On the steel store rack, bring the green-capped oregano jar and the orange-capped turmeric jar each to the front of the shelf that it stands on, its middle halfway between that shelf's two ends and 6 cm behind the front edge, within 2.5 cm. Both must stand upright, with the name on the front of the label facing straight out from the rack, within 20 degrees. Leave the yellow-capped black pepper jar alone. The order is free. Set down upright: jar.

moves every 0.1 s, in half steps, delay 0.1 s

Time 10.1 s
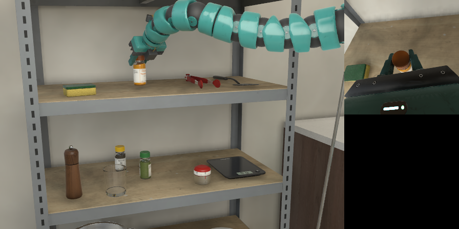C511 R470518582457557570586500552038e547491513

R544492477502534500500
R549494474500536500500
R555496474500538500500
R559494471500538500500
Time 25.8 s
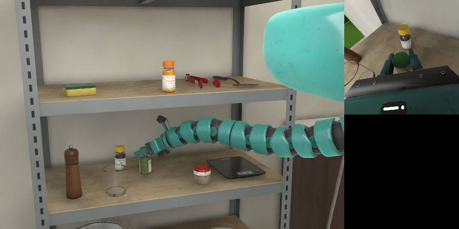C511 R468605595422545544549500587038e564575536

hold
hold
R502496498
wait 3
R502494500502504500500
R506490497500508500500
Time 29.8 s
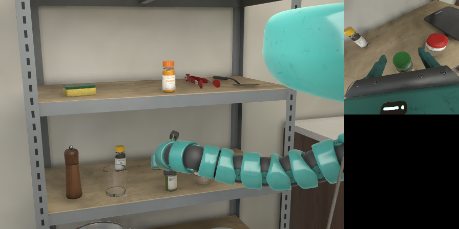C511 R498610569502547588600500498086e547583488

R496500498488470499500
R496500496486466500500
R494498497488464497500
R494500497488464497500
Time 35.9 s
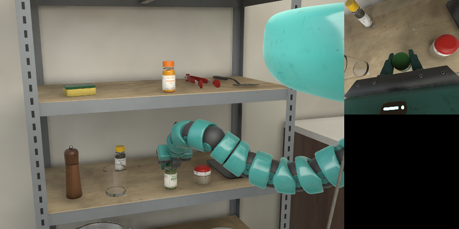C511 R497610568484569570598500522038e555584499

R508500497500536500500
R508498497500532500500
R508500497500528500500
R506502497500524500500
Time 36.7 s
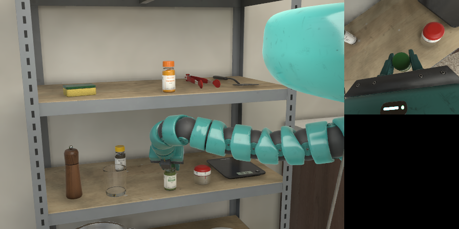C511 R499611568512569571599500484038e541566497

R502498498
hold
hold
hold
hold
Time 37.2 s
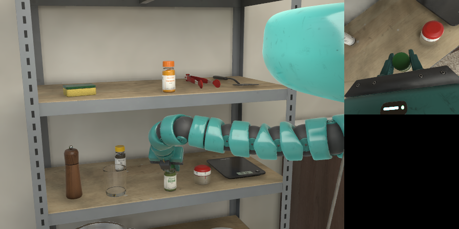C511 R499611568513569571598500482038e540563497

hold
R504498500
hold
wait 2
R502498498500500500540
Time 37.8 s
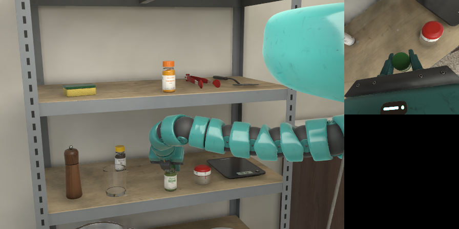C511 R499611568513569571598500482038e540564497

R502498498500500500540
R502498498500500500540
R502498498500500500540
R502498500500500500533
hold
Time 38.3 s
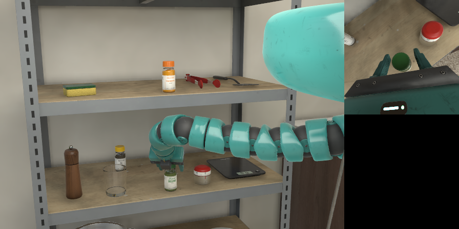C511 R499611568513569571598500482074e540564497

hold
hold
hold
hold
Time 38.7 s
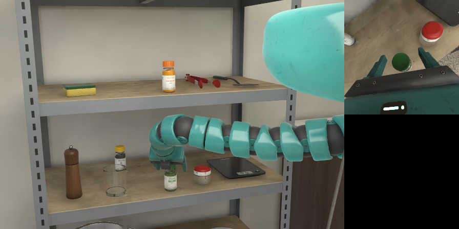C511 R499611568513569571598500482086e540564497

R499498494
R496496484
R493496471500498500500
R489496455500496498500
R481496438498492496500
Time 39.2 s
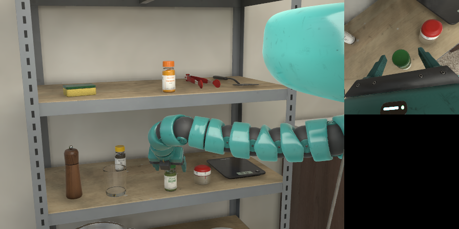C511 R499611565513569571598500483086e540565495

R473494423498490496500
R470496411497488494500
R467498401497486492500
R467496403497486492500
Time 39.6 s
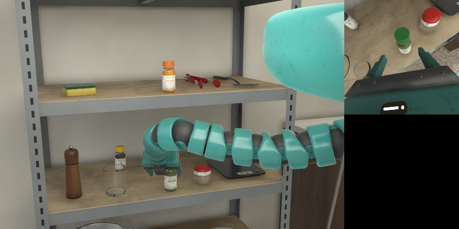C511 R493610550510570570599497490086e539566485

R474496410495486492500
R482496430497490494500
R489496453498494498500
R493496473498496498500
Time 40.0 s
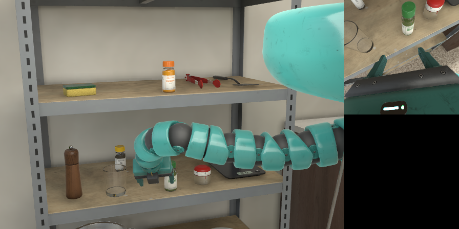C511 R488610532507571570600491500086e537564474

hold
hold
hold
hold
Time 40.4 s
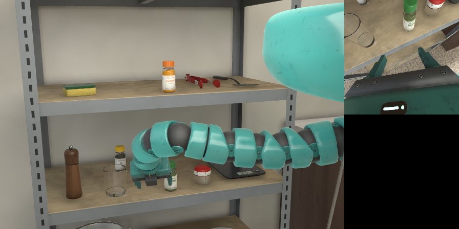C511 R486610528506572569600490502086e536562472

hold
hold
hold
hold
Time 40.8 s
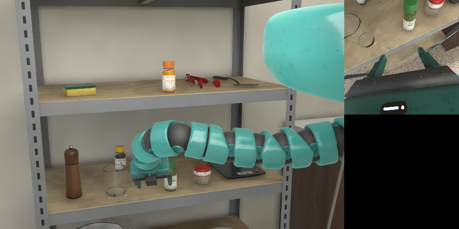C511 R486610529506572569600490501086e537562472

hold
hold
hold
hold
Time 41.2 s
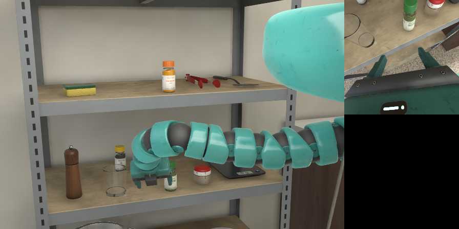C511 R486610529506572569600490501086e537562472

done
